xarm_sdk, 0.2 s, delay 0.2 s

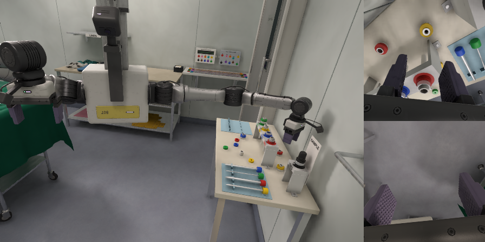R 485 -182 1184, 0 0 -100, 0 -100 0, 94. L 343 824 985, 0 0 -100, 42 -91 0, 50. Base. Camera 1099 101 1464, -88 20 -43, 19 98 7
right.set_servo_cartesian([485.4, -181.7, 1184.3, 180.0, 0.0, 0.0])
right.set_gripper_position(850)
left.set_servo_cartesian([343.3, 823.7, 984.8, 179.8, 0.0, 25.0])
left.set_gripper_position(448)
base.move(0.0, 0.0, 0.0)

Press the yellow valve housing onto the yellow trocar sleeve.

right.set_servo_cartesian([485.2, -181.7, 1184.1, 180.0, 0.0, 0.0])
left.set_servo_cartesian([349.0, 828.2, 939.3, 179.8, 0.0, 42.8])
